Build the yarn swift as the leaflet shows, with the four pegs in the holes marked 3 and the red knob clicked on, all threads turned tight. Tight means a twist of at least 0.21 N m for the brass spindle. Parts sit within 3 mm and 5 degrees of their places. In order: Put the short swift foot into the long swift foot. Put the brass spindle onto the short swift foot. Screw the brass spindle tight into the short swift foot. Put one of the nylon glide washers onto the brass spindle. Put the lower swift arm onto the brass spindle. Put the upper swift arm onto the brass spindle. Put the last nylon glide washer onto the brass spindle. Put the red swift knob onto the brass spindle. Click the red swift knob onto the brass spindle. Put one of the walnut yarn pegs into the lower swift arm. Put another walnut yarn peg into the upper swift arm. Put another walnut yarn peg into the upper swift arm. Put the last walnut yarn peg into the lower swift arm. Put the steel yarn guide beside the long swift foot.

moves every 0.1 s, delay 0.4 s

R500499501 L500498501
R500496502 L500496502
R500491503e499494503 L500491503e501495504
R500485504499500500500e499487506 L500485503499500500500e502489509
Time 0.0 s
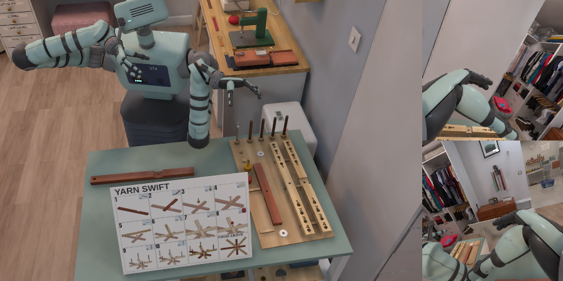C546 R439690530590542488489495401081t513490603i518589604m503590605e332692547 L525702498533522408406512469081t513510603i518411604m503411605e485769521

R501479504e498482508 L501479504e503485512
R501476504e499481508 L501475504e502480510
R500472502e499479509 L500471502e501475508
R499475500e499480508 L499475501e501479510
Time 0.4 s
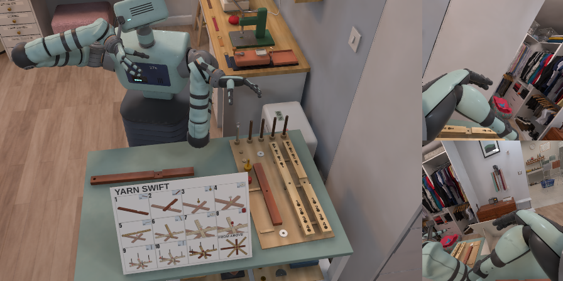C546 R439687530590542488489495401081t513490603i518589604m503590605e332690548 L525699498533522408406512469081t513510603i518411604m503411605e484767521

R499477500e499481507 L499478500e502481511
R500479500e499481507 L500478500e503482510
R500479501e499481507 L501478501e502481509
R500480501e499483506 L501480501e503483510
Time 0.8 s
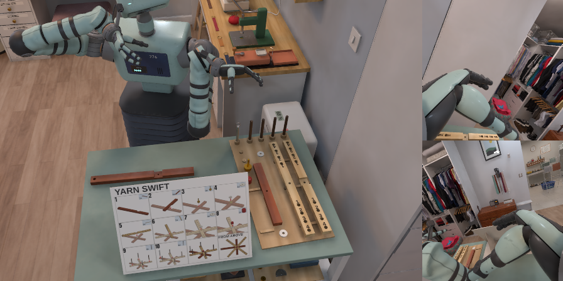C546 R440676531590541488489494401081t513490603i518589604m503590605e332681552 L525688499533521408406512469081t513510603i518411604m503411605e485757525

R500478501e500482505 L500479501e506481508
R500479501e500483505 L499480501e508482508
R500481500e500483505 L500480501e508482508
R500480500e500482505 L500479500e506481507
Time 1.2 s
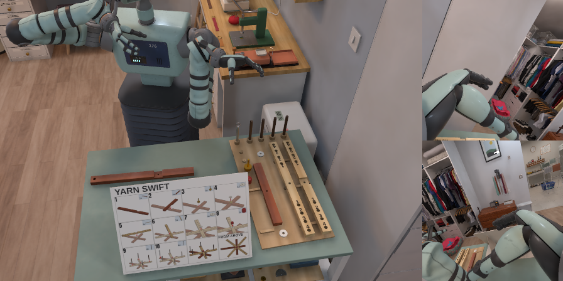C546 R439667531590541488489495401081t513490603i518589604m503590605e332672555 L525679499533521408406512469081t513510603i518411604m503411605e486748529

R500480501e500482504 L500480501e504481507
R500480501e500483504 L500480501e502481507
R499480500e500483503 L500480500e502481507
R499480500e500483503 L499481500e502482507
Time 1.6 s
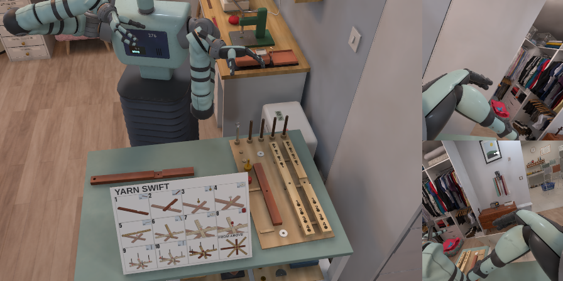C546 R440659530590541488489495401081t513490603i518589604m503590605e332663558 L525670499533521408406512469081t513510603i518411604m503411605e489740532

R500484500e500484503 L499484501e502485508
R500489500e499488501 L500489500e502490508
L500495500501500500500e501495505
R500499500501500500500
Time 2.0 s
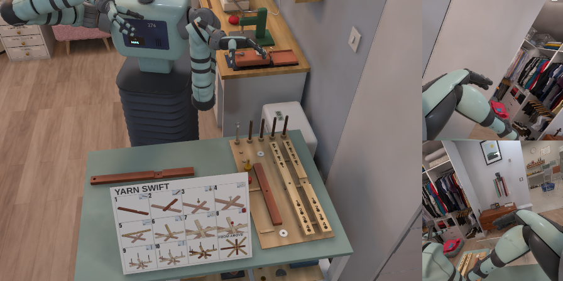C546 R439650530590541488489495401081t513490603i518589604m503590605e332655559 L525662499533521408406512469081t513510603i518411604m503411605e490731535

hold
hold
hold
R500497503
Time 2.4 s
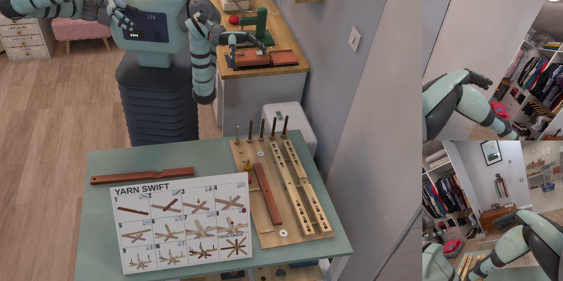C546 R439647530590541488489495401081t513490603i518589604m503590605e331650560 L525659498533522408406512469081t513510603i518411604m503411605e491726538

B499502493
B496505480
B493508465
B491511452
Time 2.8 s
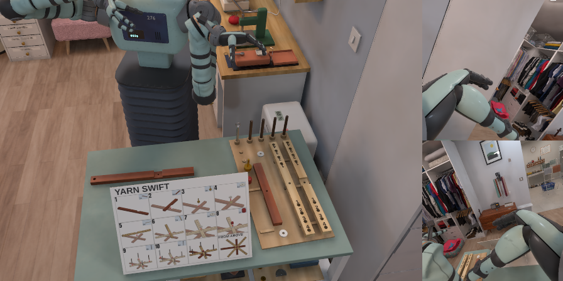C546 R439647529590542488489496401081t513490603i518589604m503590605e332650560 L525659498533522408406513469081t513510603i518411604m503411605e491726538

B489514441
B488516433
L502498501 B488517430
B488517430
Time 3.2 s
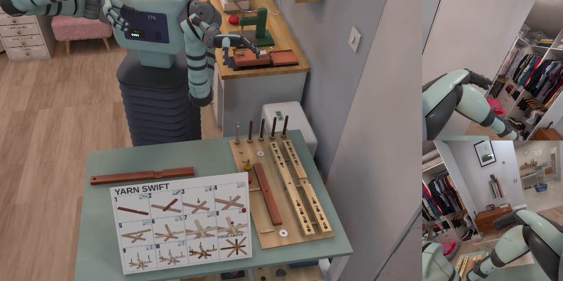C546 R435647531589541481481496402081t513490603i518589604m503590605e331650568 L518659493526522406404513477081t513510603i518411604m503411605e488726536

B488516433
B489514439
B491512450
B493509463
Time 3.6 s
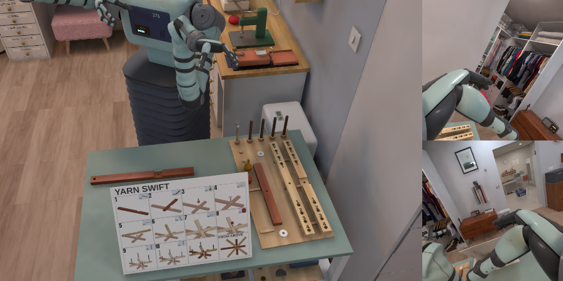C546 R426647537583542464462495408081t513490603i518589604m503590605e331650592 L499659483506522403401512496081t513510603i518411604m503411605e479726531

B495505477
hold
hold
hold
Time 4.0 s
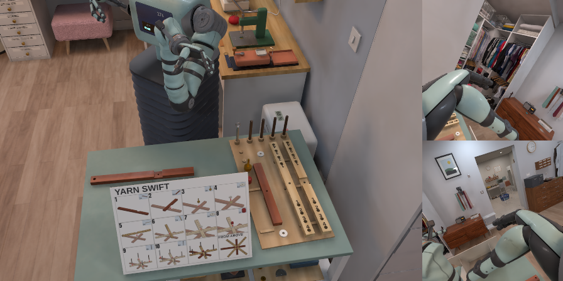C546 R419647542576542450447495415081t513490603i518589604m503590605e335650615 L482659477490522403402512513081t513510603i518411604m503411605e470726527

hold
hold
hold
hold
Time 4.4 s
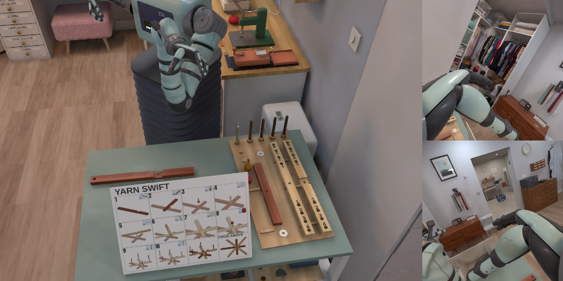C546 R418647543575542448444495417081t513490603i518589604m503590605e336650621 L479659476487522403402512516081t513510603i518411604m503411605e467726527

hold
hold
L500499500
L501501496502501495500
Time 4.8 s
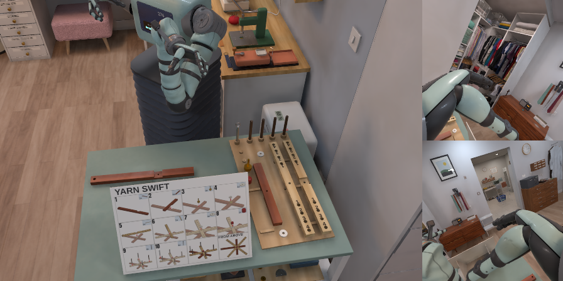C546 R418647544575542448445495417081t513490603i518589604m503590605e336650620 L480659476487522403402512516081t513510603i518411604m503411605e467726527

L502506486506504486500
L505515473512507476500e536508491
L510526461518510465500e554510489
L518537454523514456500e568508491
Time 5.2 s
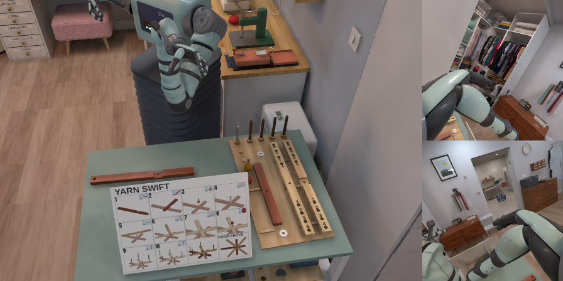C546 R418647543575542448445495417081t513490603i518589604m503590605e336650620 L479659476487523404402513516081t513510603i518411604m503411605e468726527

L529546453528517451500e580503495
L541551458533520449500e587493500
L552551467535522449500e589483506
L560545479535523452500e586472512
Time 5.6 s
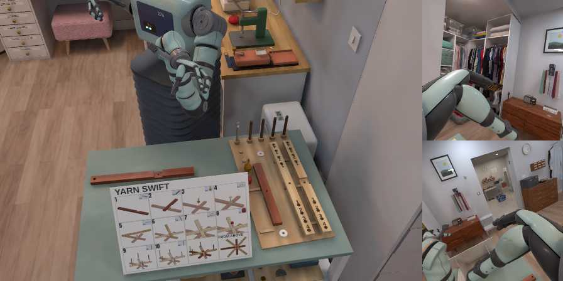C546 R418647544575541448445495417081t513490603i518589604m503590605e336650620 L482669462492548413419547534081t513510603i518411604m503410605e482729524

L562535490534523457500e577462515
L558522499531523464500e564455515
L549510504527521471500e549454514
L537501506522518478500e534459511
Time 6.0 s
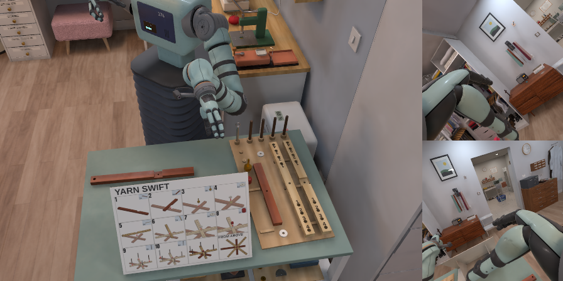C546 R418647543575542448445495417081t513490603i518589604m503590605e336650620 L502693446522580445481559578081t513510603i518411604m503410605e519727524

L525496506516514485500e523465508
L514495505510509491500e513475504
L507496503505504496500
hold
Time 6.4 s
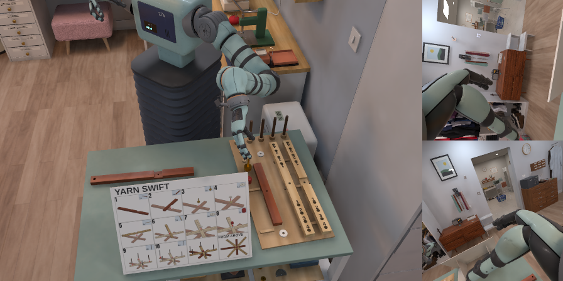C546 R419647543575542448445495417081t513490603i518589604m503590605e336650621 L527702445551580469531517594081t513510603i518411604m503410605e547709531

hold
hold
hold
L499497502
